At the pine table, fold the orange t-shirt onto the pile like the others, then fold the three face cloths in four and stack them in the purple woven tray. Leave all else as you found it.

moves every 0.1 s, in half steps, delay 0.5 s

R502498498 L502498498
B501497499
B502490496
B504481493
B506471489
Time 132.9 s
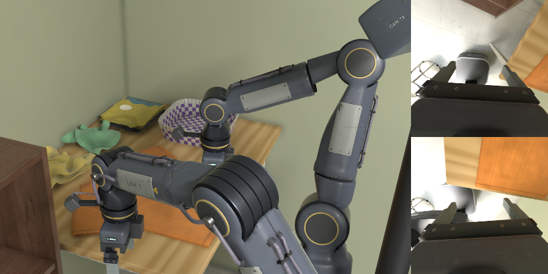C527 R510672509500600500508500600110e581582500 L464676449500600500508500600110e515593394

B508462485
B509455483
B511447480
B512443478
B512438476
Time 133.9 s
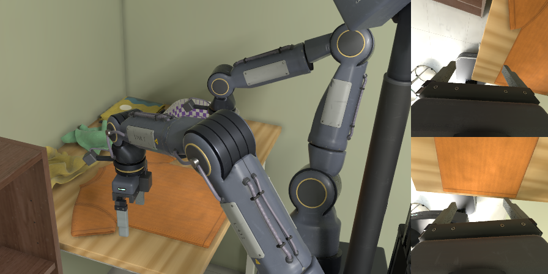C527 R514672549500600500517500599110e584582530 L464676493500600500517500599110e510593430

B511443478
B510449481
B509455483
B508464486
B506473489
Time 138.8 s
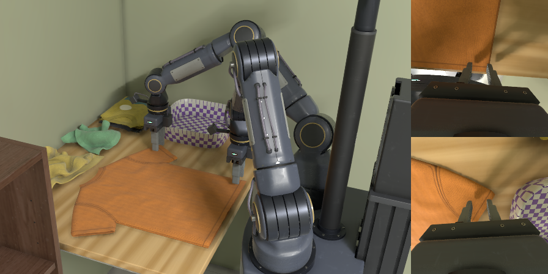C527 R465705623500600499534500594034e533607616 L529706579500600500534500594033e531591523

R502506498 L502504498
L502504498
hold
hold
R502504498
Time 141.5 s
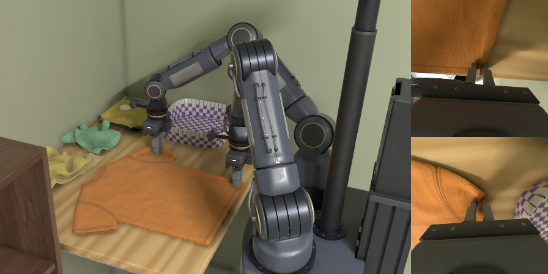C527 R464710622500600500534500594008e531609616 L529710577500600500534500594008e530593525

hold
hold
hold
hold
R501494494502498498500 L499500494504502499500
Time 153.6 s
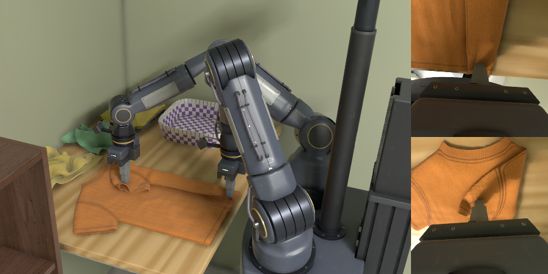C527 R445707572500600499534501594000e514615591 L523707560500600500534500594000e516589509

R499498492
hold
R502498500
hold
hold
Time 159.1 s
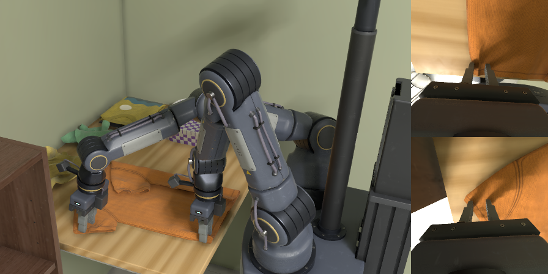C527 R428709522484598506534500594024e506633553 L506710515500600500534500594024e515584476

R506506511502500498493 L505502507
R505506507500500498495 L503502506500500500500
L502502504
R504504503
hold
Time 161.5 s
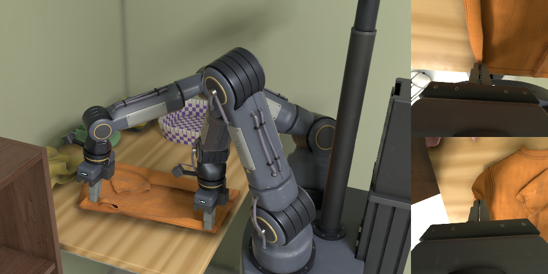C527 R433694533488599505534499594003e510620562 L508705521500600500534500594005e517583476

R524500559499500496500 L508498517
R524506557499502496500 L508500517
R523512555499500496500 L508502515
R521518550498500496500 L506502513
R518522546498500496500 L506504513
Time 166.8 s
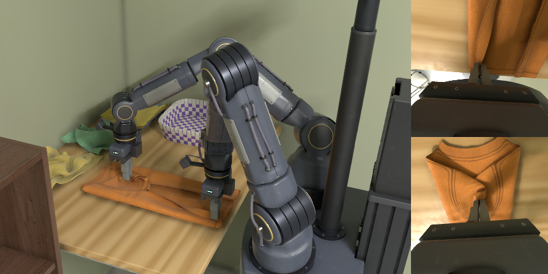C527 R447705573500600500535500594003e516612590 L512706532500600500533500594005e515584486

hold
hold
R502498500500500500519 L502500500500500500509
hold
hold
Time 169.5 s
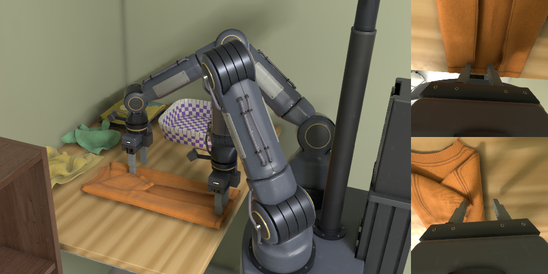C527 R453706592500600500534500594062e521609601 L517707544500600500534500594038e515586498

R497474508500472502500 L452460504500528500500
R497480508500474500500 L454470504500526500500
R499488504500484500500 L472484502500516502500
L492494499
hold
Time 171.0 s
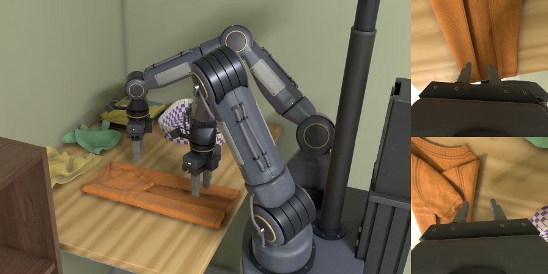C527 R453699598500600499505501600050e524608605 L501696547500600501560499580038e510587488

R488494500497468504497 L429494509506532501500
R486494500497466504500 L425496510506534501500
R486494498497466504500 L423496510506536501500
R486494498497464504500 L419494511506536501500
R486496500497464504497 L419494511506536501500e453542494
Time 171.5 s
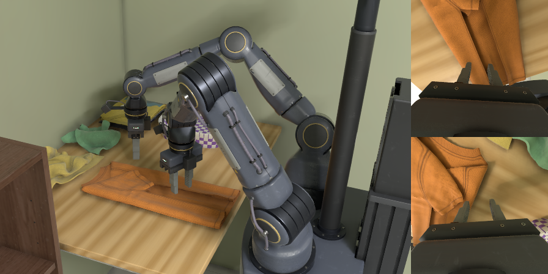C527 R450698598498600496482504598047e524610608 L487695549500600505576496565038e503590485

R486494500497466504500 L423494512506536503500
R486494498497464504500 L423496512506536503500
R488496498497466504500 L427496513506534503500
R486496498497468504500 L429496511504532503500
R486496498497470506500 L435496512504530503500
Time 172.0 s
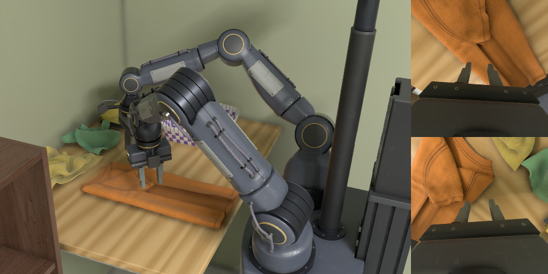C527 R446697598496600492451505587044e523614610 L465694552503599510593494537038e493598484

R486496498499472506497 L441496514504528503500
R488496498499476506500 L449498513504526503500
R487500496499478506500 L455500512504522503500
R487504496499480506500 L462506515503520506500
R485510494499482508500 L466516519505518507500
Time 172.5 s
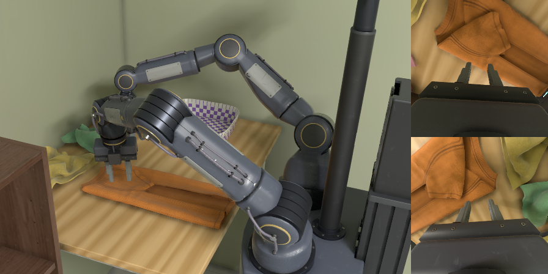C527 R442696597496599487426506567041e520618612 L444693555505599514600494504038e482609485

R485516494502484512500 L468526520507516509500
R487520492502486512500 L472532520507514511500
R489518491501488510500 L480528517505512509500
R493512495501492506500 L487520512505508505500
R498506496501496504500 L495510507502504504500
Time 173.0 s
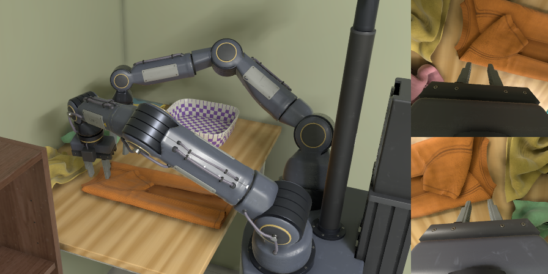C527 R438696597494599484413502549038e518622613 L430693558506598516598497482038e475619490

hold
hold
hold
hold
hold
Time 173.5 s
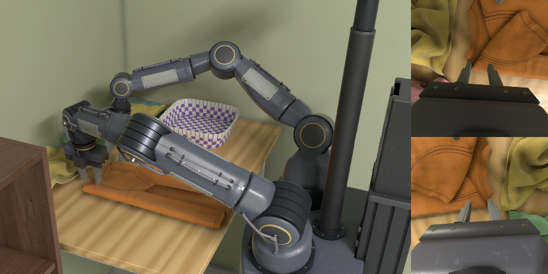C527 R434701595487598483407494536038e517624613 L422701564501598521595506468038e472626493

L502498498
hold
L502498498
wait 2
R510496497 L509496495
R520496495502500500503 L519494491498500500503
R535492491504500499500 L534492485496500502500
R549490488504500499500 L546492480496500502500
R564488484506500499500 L559488472494500503500
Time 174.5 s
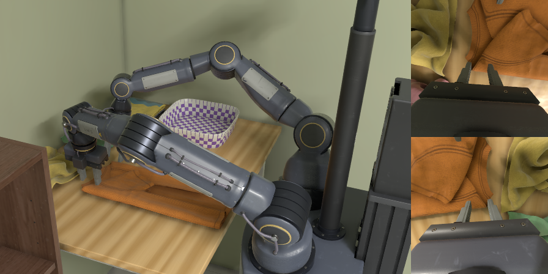C527 R433701595486598483407493535038e517624614 L422702564500598521594507467038e472626493

R572488481508500499500e541456507 L567488469495500505500
R580488476508500499500 L576486466493500505500
R585488475508500499500 L582486463492500503500e534452467
R587488475508500499503 L584488465494500503500e534454469
R585490473506500497500 L582490465495500505503e539456475
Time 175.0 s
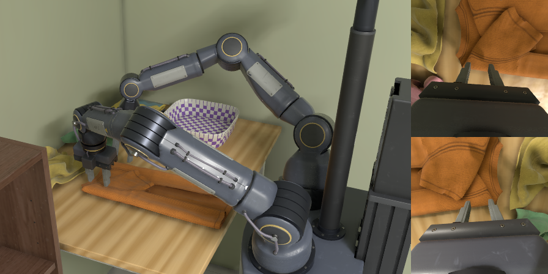C527 R442700593486598486407492535041e522618615 L430700560499598519594507467041e475620489

R583492473506500497500 L580492465495500505500
R581494473506500499500 L578496468494500503500
R581498471506500499500 L579498470496500502500
R581500469504500499500 L581500471499500504500
R584502467504500501500 L585502469499500504500
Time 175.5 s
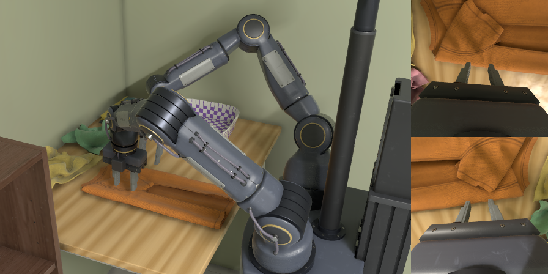C527 R462697587487599493407490535041e536604615 L449697552495599514594509467041e484606480

R588504466504500501500 L588504466499500504500
R592506466504500501500 L592506466499500504500
R589506468504500503500 L589506468499500504500
R585508469502500504500 L587506469499500504500
R575508472502500502500 L577508470499500504500
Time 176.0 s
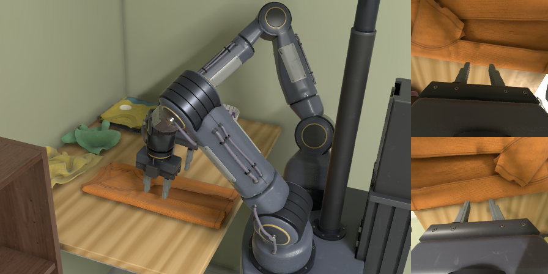C527 R487697579487599499407488534044e549593611 L474697543490599510594513467044e497595475

R563508476502500502500 L563510476498500502500
R550508479502500502500 L550510481498500502500
R538512485502500500500 L541512487498500500500
R533516488 L533516488498500500500
R527520490502500498500 L527518490498500500500
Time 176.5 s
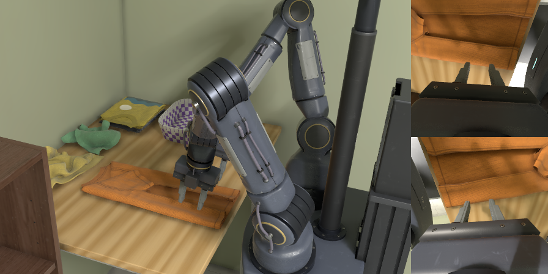C527 R511699570484599503407484534044e562586605 L498698534485599509593517467044e509587472

R523520491 L523518493
R517516492502500500500 L517516494498500500500
R511510494 L511512494
R506506497
hold
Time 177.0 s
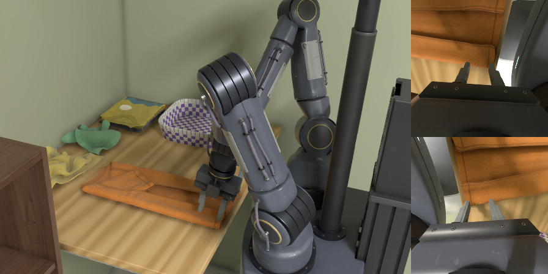C527 R522702566483598505408482534044e564584602 L509702530484598507593518467044e513585474

R502498500
hold
R502500500 L502500500
R502508500 L502508500
R502516500 L502516500
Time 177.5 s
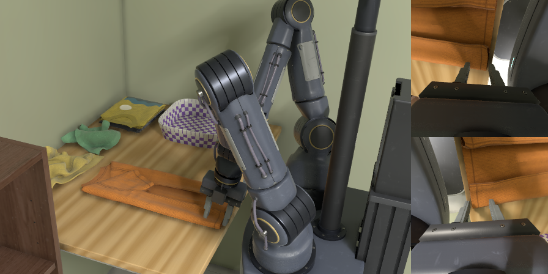C527 R525706565484598506407483534044e560584599 L512705528484598506593518467044e512585479

R500518500 L500518500
R500516500 L500516498
R502512498 L502510498
R502508500 L502508500
R502506500 L502506500
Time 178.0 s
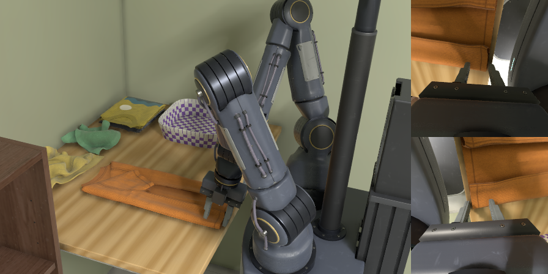C527 R526706565484598506407483534044e559584599 L512706529483598506593518467044e512586480

R502502500 L502504500
L502502498
R502500500 L502500498
hold
hold
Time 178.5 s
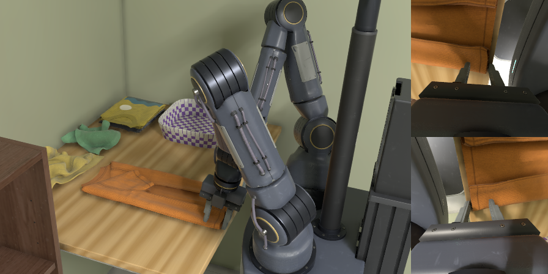C527 R525709565484599506407483533043e555585598 L512709529484599506593517466043e510586483

R502500500500500500495 L502500498500500500496
L500502500
R500502500500500500490 L498502500500500500490
R496502501 L496502501
R490500503500500502490 L494500501500500502496
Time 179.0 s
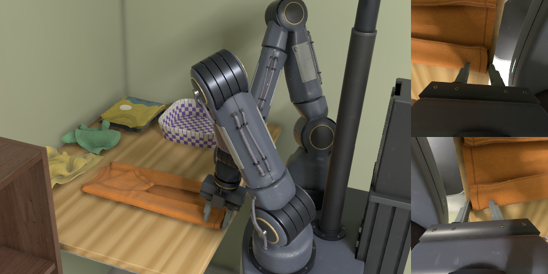C527 R525709565484599506407483533044e556585598 L512709529484598506593517466043e510586483

R494500503 L492500503
R496500502500500502495 L494500503500500500494
R494500503 L496502502
R494500503500500500495 L496502501502500502495
R494500501 L494500501502500502500
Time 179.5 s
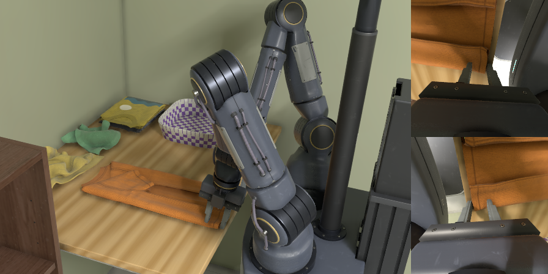C527 R525709565485599506407484533029e555585598 L512709529484599506593517466029e510587483

R494500501500500502495 L494500501500500500495
R496502502 L496500501
R498502502500500500493 L496500501500500502493
R496502502500500500493 L494502503500500502493
R496502502 L496502502
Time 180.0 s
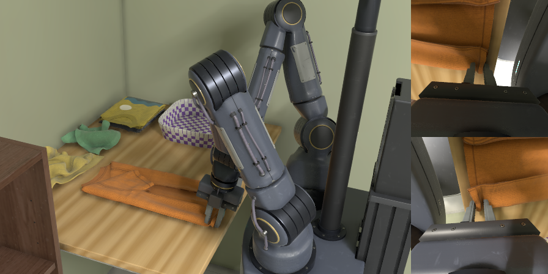C527 R523709566484599505407483533019e555586599 L510709529484598506593517466019e509587483

R498502500
hold
R500502500
L500502500
hold
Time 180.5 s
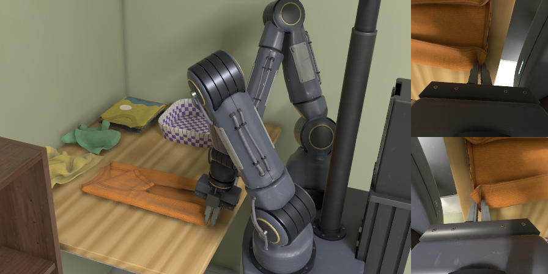C527 R522709566483598505407482533007e554586599 L509709530483598506592518466006e508587483

hold
R498490502502500498500 L496490501500500498500
R494476503 L492476501498500496500
R490468503500500498500 L490468503
R488466504500500498500 L488466504
R485462506500500498500 L485464506
R481460507500500498500 L481460507500500498500
R477460509 L479458509
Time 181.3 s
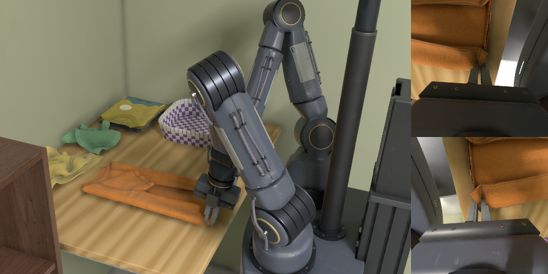C527 R521709566484599506407483533007e555586599 L508709530484598506593517466006e508587482

R475460509500500498500 L475458509500500498500
R471456510 L471458512
R467456512500500498500 L467458512500500498500
R463458513500500498500 L463458513498500498500
R460460515500500498500 L460458515498500498500
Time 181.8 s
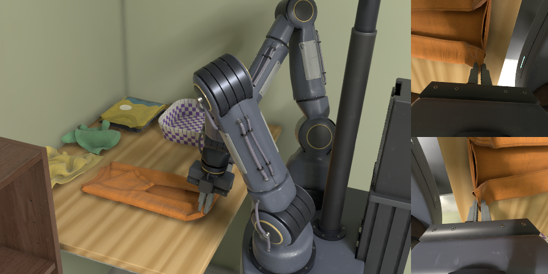C527 R517699568486599506407485533007e564585603 L504699532486599505593515466006e512586473

R456462516500500498500 L456462518
R452462516500500498500 L452464518500498498500
R450466519500500498500 L448466519
R448472521500502498500 L448470519500500498500
R444476521500502498500 L444476519500500498500
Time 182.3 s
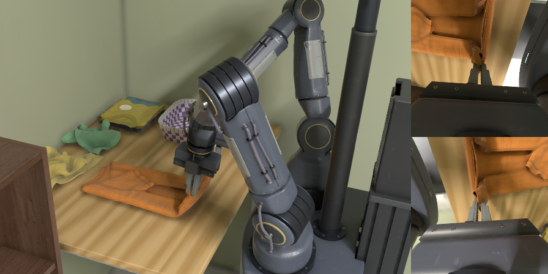C527 R509689571488599505407487533007e568584605 L496689534488599505593513466006e514585469

R440478520500500498500 L442480522498500498500
R440484522500500498500 L441484524498500498500
R440490522500500498500 L440490522500500498500
R436494522498500498500 L438494522500500498500
R440500522 L440500522
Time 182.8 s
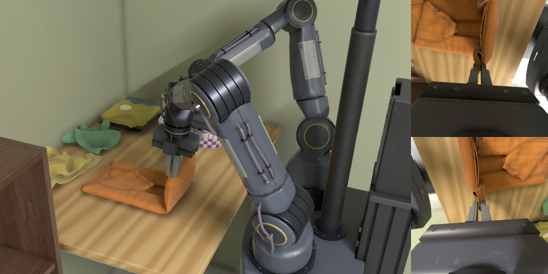C527 R494678576490599504407489534007e563586606 L481678540490599504594511467006e510587470

R441506524500500498500 L439504524500500498500
R440510522 L440510522
R442516520500500498500 L442516522500500498500
R446520519500500498500 L446520521498500498500
R448524519500500498500 L448524519
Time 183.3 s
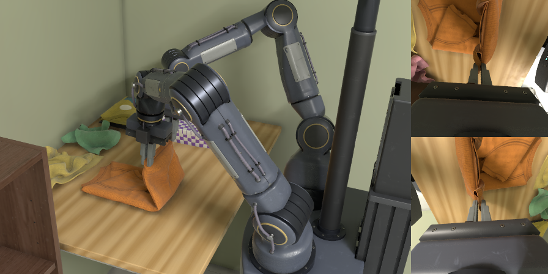C527 R477674582493600503406493534007e550591607 L464674546493600503594507466006e500592477

R450526519 L450528519500500498500
R456530516500500498500 L456530516
R460532515 L460532515
R464532515500500500500 L464532515500500500500
R465534513500500498500 L466534515500500498500
